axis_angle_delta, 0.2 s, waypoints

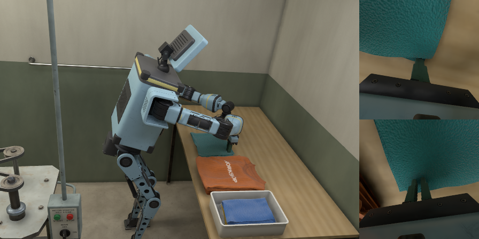R 535 -92 820, -1 1 -100, -1 100 1, 10. L 569 115 815, 1 -1 -100, 3 100 -1, 0. Base. Camera -276 -1764 1981, 23 85 -47, 97 -21 11

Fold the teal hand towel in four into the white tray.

right position: -0.1 -0.9 -0.2; rotation: -0.86 0.48 -0.15 0.3; gripper: 1.0
left position: 0.0 0.0 -0.1; rotation: 0.95 0.10 0.30 0.2; gripper: 0.0
base: 0.0 0.0 0.0
